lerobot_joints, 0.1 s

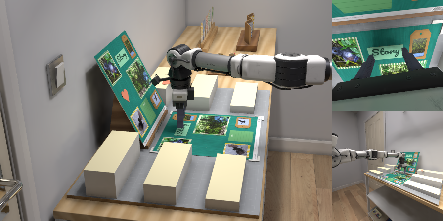R joints -14 93 96 51 83 87 145, 905 -141 47, -1 -2 -100, -4 -100 2, 69. Torso joints 612. Base. Camera 870 1349 746, 5 -91 -41, -100 -4 -3
{"j1.pos": -13.9, "j2.pos": 92.7, "j3.pos": 95.9, "j4.pos": 51.3, "j5.pos": 83.0, "j6.pos": 86.5, "j7.pos": 145.3, "grip.pos": 63, "t1.pos": 611.8, "forward.pos": 0.0, "left.pos": 0.0, "turn_left.pos": 0.0}

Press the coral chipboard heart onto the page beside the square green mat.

{"j1.pos": -14.1, "j2.pos": 92.6, "j3.pos": 93.6, "j4.pos": 52.3, "j5.pos": 81.3, "j6.pos": 84.3, "j7.pos": 136.0, "grip.pos": 26, "t1.pos": 611.9, "forward.pos": 0.0, "left.pos": 0.0, "turn_left.pos": 0.0}
